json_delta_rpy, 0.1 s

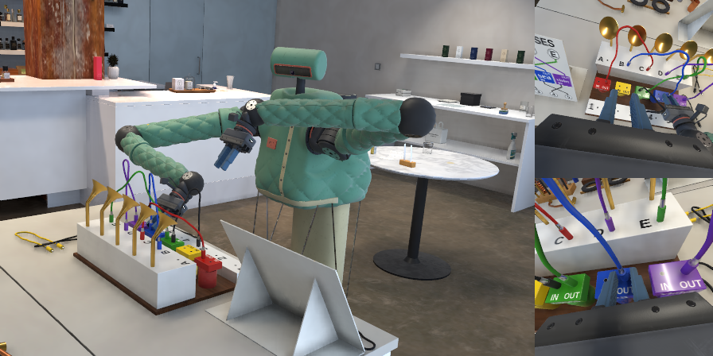R 743 12 112, 81 8 -58, 9 -100 0, 23. L 647 252 364, 64 -1 -77, 0 -100 1, 23. Base. Camera 1753 1642 780, -66 -71 -25, -74 67 6

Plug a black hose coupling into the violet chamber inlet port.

{"right": {"position": {"x": -2.6, "y": -0.9, "z": 7.1}, "grip": 0.25}}
